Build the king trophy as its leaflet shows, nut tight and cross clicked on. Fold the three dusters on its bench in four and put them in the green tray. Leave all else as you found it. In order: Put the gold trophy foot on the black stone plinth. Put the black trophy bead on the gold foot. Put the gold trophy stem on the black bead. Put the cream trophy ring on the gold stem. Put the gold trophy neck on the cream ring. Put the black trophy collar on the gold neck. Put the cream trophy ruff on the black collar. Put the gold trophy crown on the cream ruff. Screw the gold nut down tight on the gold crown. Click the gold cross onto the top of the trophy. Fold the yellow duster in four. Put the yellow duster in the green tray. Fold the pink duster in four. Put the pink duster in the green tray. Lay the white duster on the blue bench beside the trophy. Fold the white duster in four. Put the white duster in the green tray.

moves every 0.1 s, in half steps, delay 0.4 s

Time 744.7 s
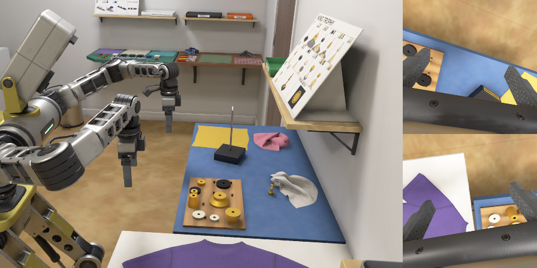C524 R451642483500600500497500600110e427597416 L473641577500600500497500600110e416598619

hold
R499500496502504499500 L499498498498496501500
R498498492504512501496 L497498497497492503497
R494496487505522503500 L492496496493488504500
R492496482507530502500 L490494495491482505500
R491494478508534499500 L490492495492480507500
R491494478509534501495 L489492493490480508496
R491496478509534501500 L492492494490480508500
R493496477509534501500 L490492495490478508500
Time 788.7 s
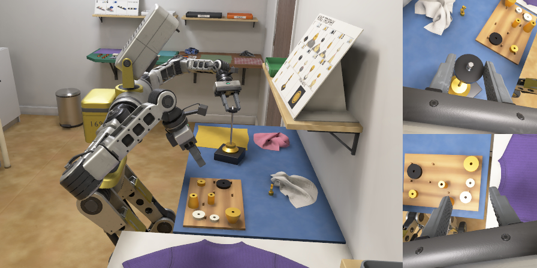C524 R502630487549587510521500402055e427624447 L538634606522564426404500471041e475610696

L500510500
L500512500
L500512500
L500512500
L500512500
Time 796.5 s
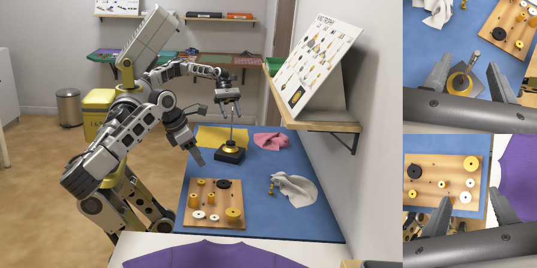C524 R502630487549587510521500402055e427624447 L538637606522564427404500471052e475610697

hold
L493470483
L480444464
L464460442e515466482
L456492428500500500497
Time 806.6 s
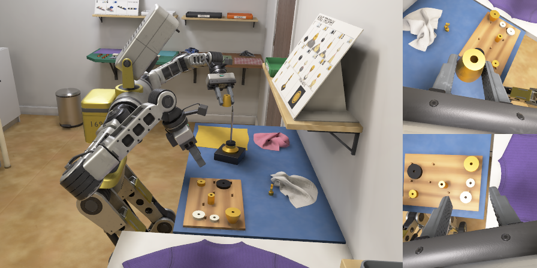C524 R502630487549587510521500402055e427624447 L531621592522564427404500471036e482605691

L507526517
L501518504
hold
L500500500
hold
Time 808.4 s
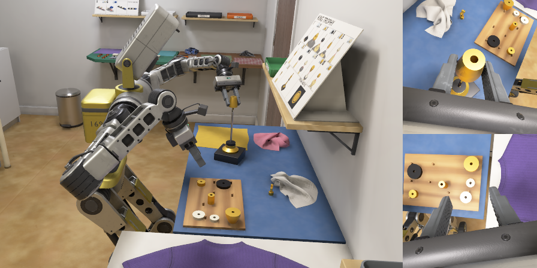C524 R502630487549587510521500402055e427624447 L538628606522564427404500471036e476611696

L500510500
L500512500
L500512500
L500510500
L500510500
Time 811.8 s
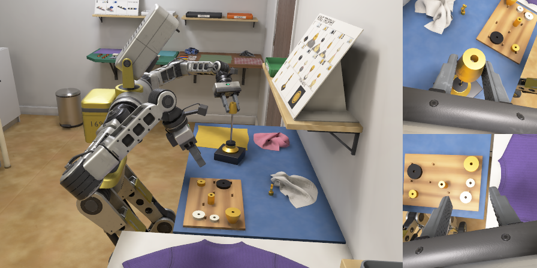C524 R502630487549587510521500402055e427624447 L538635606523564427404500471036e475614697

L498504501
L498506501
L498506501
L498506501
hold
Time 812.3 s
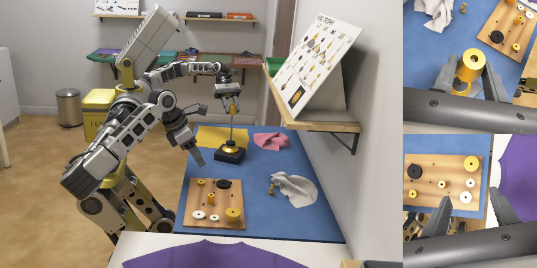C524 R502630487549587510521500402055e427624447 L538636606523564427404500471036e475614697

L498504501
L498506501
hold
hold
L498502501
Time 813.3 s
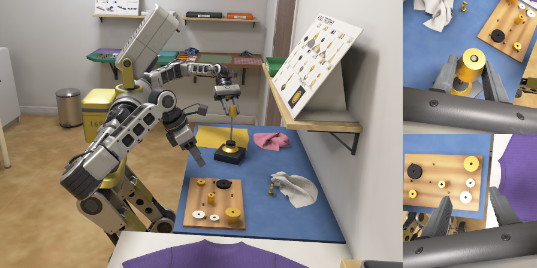C524 R502630487549587510521500402055e427624447 L538639606523564427404500471036e475615697

L498502501
L498504501
hold
L498502501
L498504501
hold
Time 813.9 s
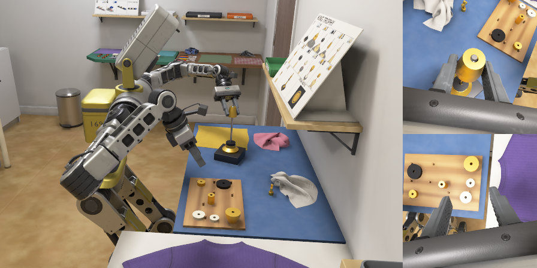C524 R502630487549587510521500402055e427624447 L538639606523564427404500471036e475615697

L498502501
L498502501
L498504501
hold
L498504501
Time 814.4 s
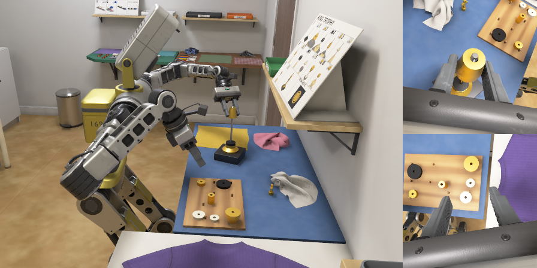C524 R502630487549587510521500402055e427624447 L538640606523564427404500471036e475615697

hold
hold
L498502501
L498504501
hold
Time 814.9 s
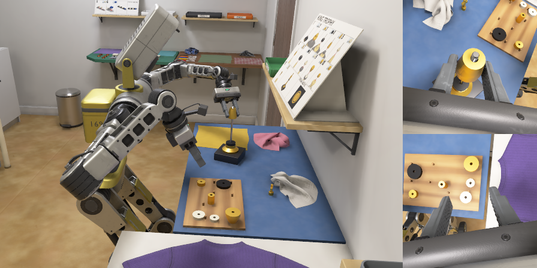C524 R502630487549587510521500402055e427624447 L538641606523564427404500471036e475616697

L498502501
L498504501
hold
L498502501
L498502501
hold
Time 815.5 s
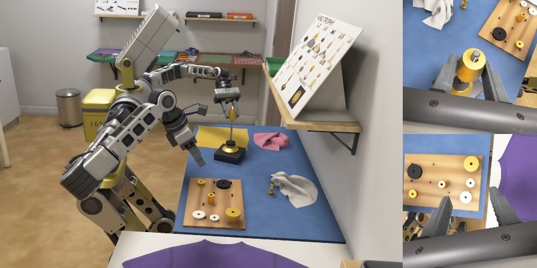C524 R502630487549587510521500402055e427624447 L538642606523564427404500471036e475616697

L498504501
hold
hold
L498502501
hold
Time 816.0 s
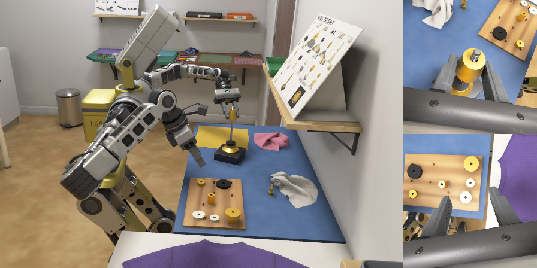C524 R502630487549587510521500402055e427624447 L538642606523564427404500471036e475616697

L498502501
L498502501
L498504501
hold
L498502501
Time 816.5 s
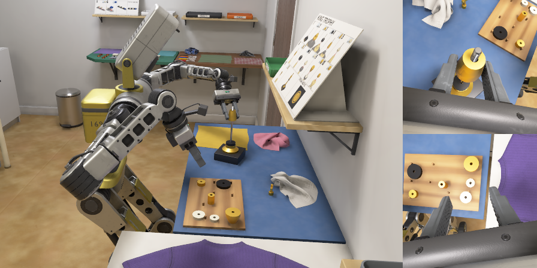C524 R502630487549587510521500402055e427624447 L538643606523564427404500471036e475616697

L498502501
L498504501
hold
L498502501
L498502501
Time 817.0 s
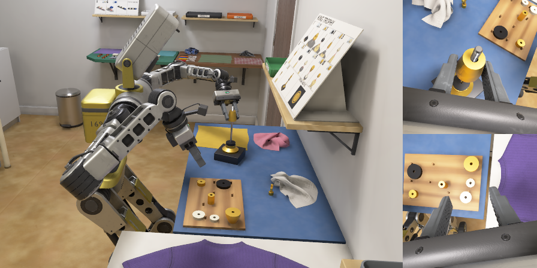C524 R502630487549587510521500402055e427624447 L538644606523564427404500471036e475616697

L498504501
hold
L498502501
L498502501
L499504503
hold
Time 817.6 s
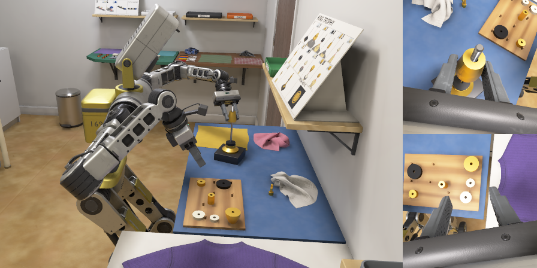C524 R502630487549587510521500402055e427624447 L538645606523564427404500471036e475617697

L498504501
hold
L498502501
L498502501
L498504501
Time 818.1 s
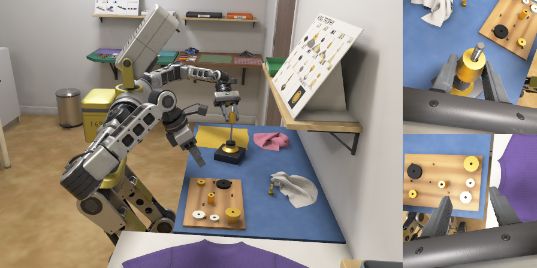C524 R502630487549587510521500402055e427624447 L538646606523564427404500471036e475617697

hold
L498502501
L499502503
L499504503
hold
L498502501
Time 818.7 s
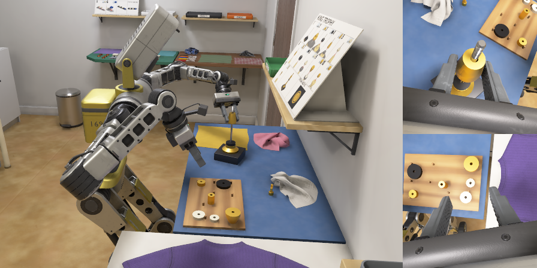C524 R502630487549587510521500402055e427624447 L538646606523564427404500471036e475617697

L498502501
L498504501
hold
L499502503
L499504503
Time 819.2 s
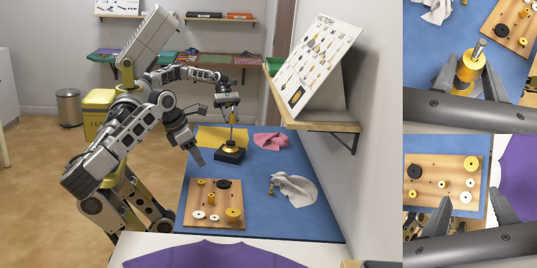C524 R502630487549587510521500402055e427624447 L538647606523564427404500471036e474618697

hold
hold
L498502501
L498504501
hold
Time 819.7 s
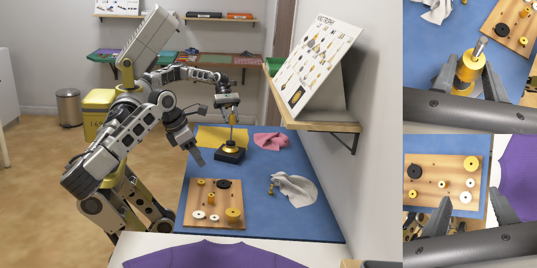C524 R502630487549587510521500402055e427624447 L538648606522564427404500471036e474618697

L499504503
hold
hold
L498504501
hold
hold
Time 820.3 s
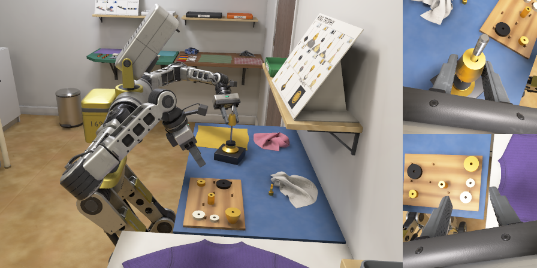C524 R502630487549587510521500402055e427624447 L538649606522564427404500471036e474618697

L499502503
L499504503
hold
hold
L498502501
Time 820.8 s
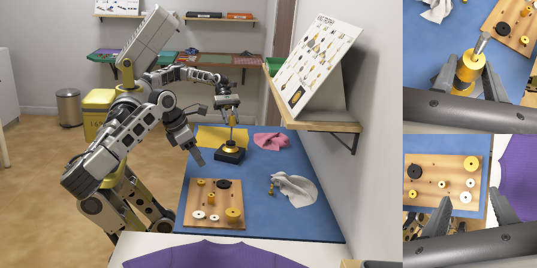C524 R502630487549587510521500402055e427624447 L538649606523564427404500471036e474618697

L498504501
hold
L499502503
L499504503
hold
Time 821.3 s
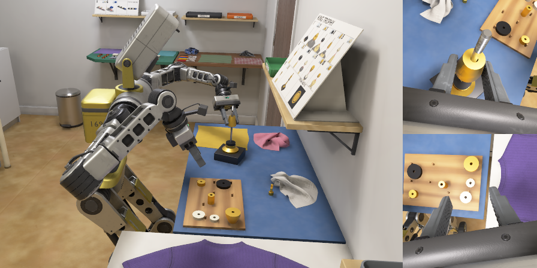C524 R502630487549587510521500402055e427624447 L538650606523564427404500471036e474619697

hold
L498502501
L499504503
hold
L499502503
L499504503
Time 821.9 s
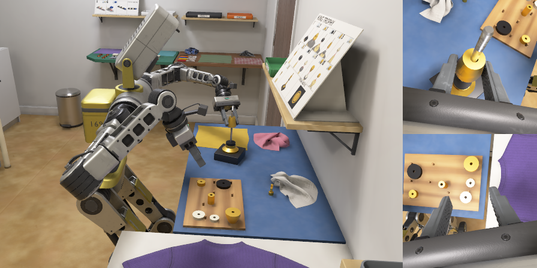C524 R502630487549587510521500402055e427624447 L538651606523564427404500471036e474619697

hold
hold
L499502503
L499504503
hold
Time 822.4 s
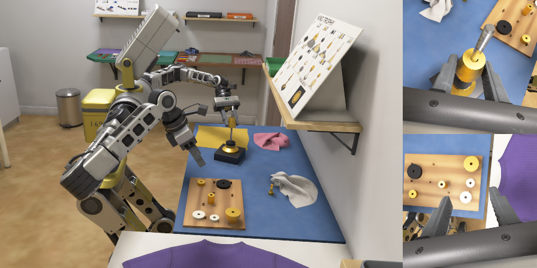C524 R502630487549587510521500402055e427624447 L538651606522564427404500471036e474619697

L499504503
hold
hold
L499502503
L499504503
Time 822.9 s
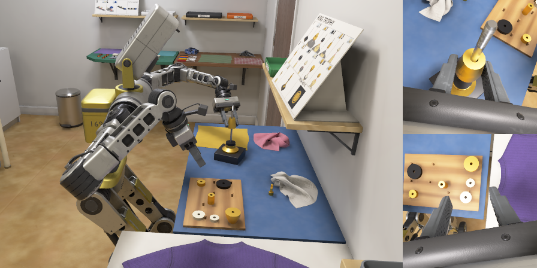C524 R502630487549587510521500402055e427624447 L538652606522564427404500471036e474619697

hold
hold
hold
L499502503
L499506503
L499508503
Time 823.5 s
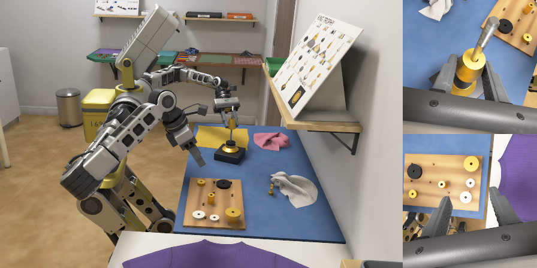C524 R502630487549587510521500402055e427624447 L538653606522564427404500471036e474619697

L499510503
L499512503
L501512502
L501512502
L500510500
L498510501
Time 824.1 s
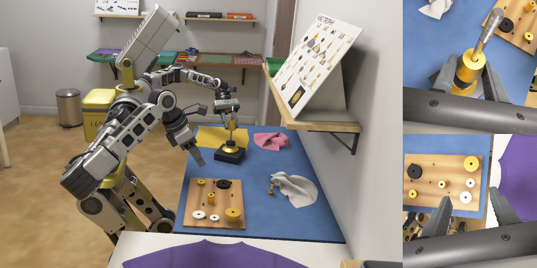C524 R502630487549587510521500402055e427624447 L538655606522564427404500471036e474620697

L498510501
L499512503
L501512502
L500512500
L500512500
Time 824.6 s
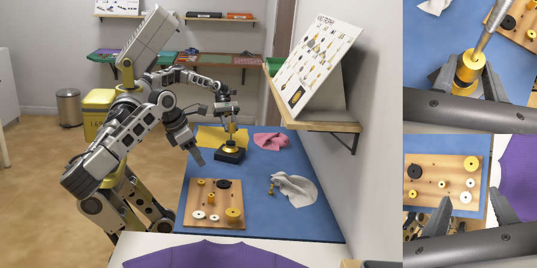C524 R502630487549587510521500402055e427624447 L538658606523564427404500471036e474621697

L500512500
L501510502
L501510502
L498512501
L498512501
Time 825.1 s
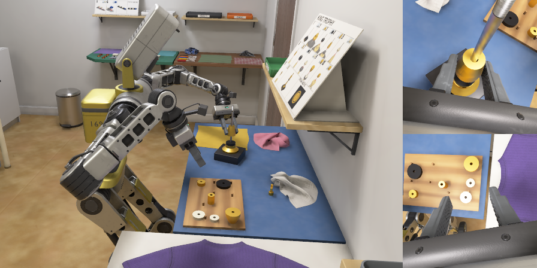C524 R502630487549587510521500402055e427624447 L538661606522564427404500471036e474622697

L500510500
L500510500
L500510500
L500510500
L501512502
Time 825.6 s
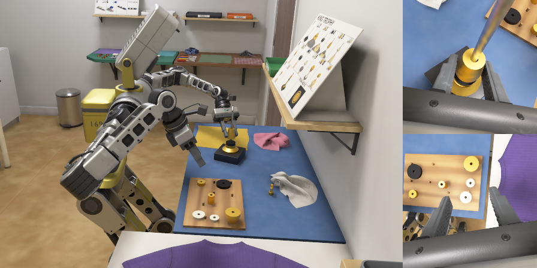C524 R502630487549587510521500402055e427624447 L538665606522564427404500471036e474623697

L501512502
L500510500
L500506500
L500506500
hold
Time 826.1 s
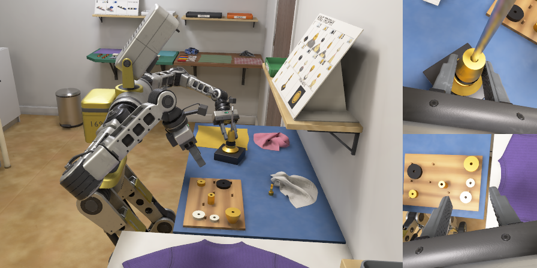C524 R502630487549587510521500402055e427624447 L538668606522564427404500471036e475625697

hold
hold
L500500500500500500511
hold
hold
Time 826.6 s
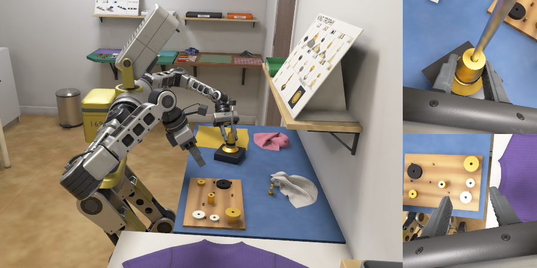C524 R502630487549587510521500402055e427624447 L538669606522564427404500471036e475625697

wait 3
R508518504500498500500 L494494515
R517538507500498500496 L489488531
R526558510500496500500 L485480545
R532572515500494500497 L484476554
R535578516500494500500 L483472558
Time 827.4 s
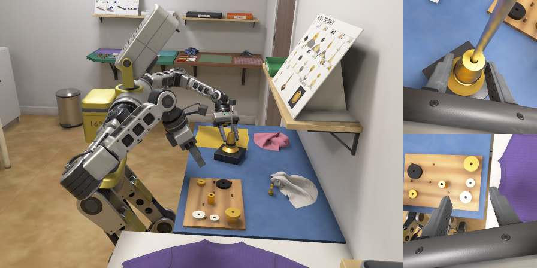C524 R503632487549587511521500402054e427624447 L537668608522564427404500471047e474625697

R535578516499494498497 L483468558
R532578515499494498500 L483466556
R530578514 L484466556
R525582511502496499500 L484466556
R518582509e515498499 L484466554
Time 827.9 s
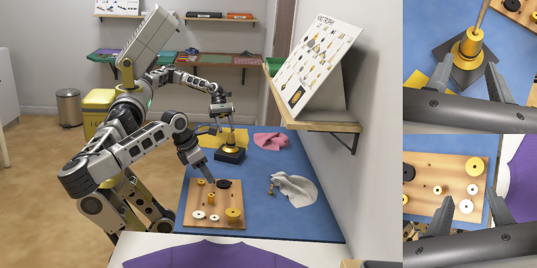C524 R511650491548587513526500403045e426622447 L533662622522564427404500471047e461622703

R509576503e511506501 L484468549
R503566501e508500499 L486474542
R500552500e506498500 L490480533
R500538500 L493486523
R500520500 L498492513
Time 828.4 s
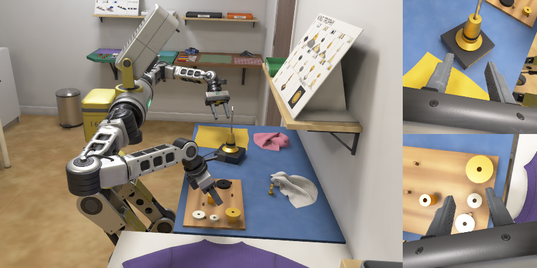C524 R517672493548587515529501404045e430621447 L529652637522564427404500471047e450618705

hold
hold
hold
hold
hold
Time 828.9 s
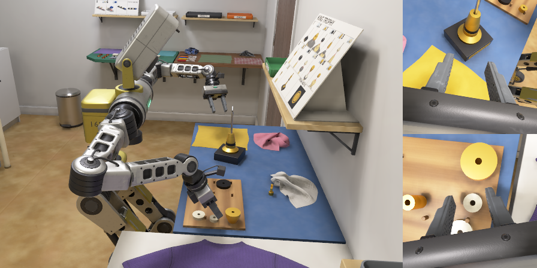C524 R517681494548587515529500404045e431621446 L527649642522564427404500471047e447618706

R500502500
R500506500
R500510500
R500510500
R500510500
R500512500
R500512500
R500510500
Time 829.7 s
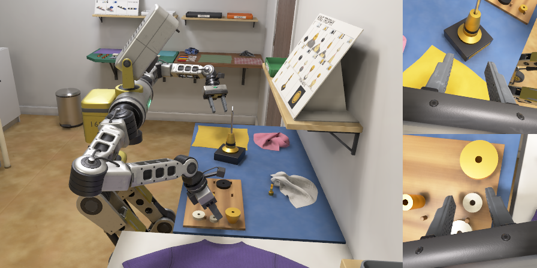C524 R517682494548587515529500404045e432621446 L527649642522564427404500471047e447618706

R500510500
R499512498
R499510498
R502506499
R500504500
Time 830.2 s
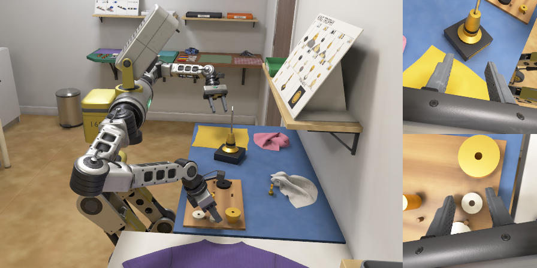C524 R517686494548587515529501404045e433621446 L527649642522564427404500471047e447618706

R500502500
hold
R500502500
hold
R500502500500500500493
hold
